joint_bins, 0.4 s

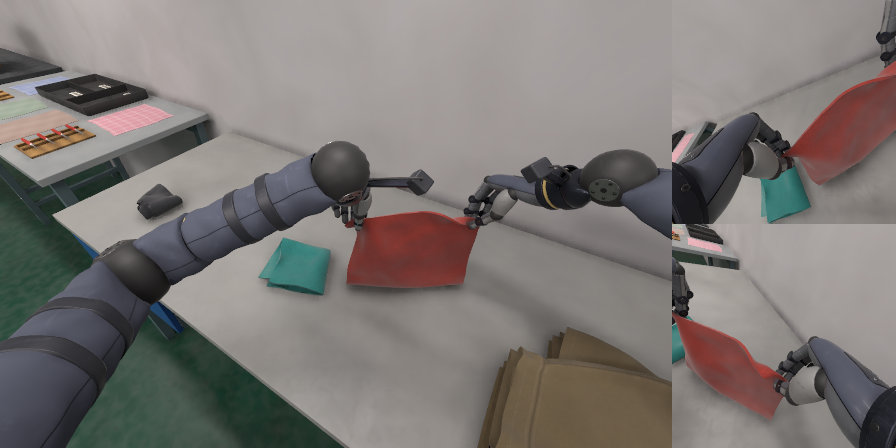R joints 86 72 -83 108 82 -48 37, 564 -269 1012, 5 34 -94, 99 13 10, 1, tips 17 39 124, 22 56 126, 4 55 126, -12 49 122, -28 50 109. L joints 71 12 -64 101 35 -96 63, 562 -46 1013, 9 -5 -99, -98 14 -10, 0, tips 15 -37 125, 21 -52 126, 4 -53 126, -13 -47 122, -28 -49 109. Torso joints 669. Base. Head 0 42. Camera 134 0 1388, 74 0 -67, 0 -100 0

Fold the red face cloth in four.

109 153 120 161 91 159 151 0 128 128 128 128 128 128 128 128 128 128 128 128 128 128 128 111 135 111 162 100 123 150 0 128 128 128 128 128 128 128 128 128 128 128 128 128 128 128 129 128 128 128 128 128
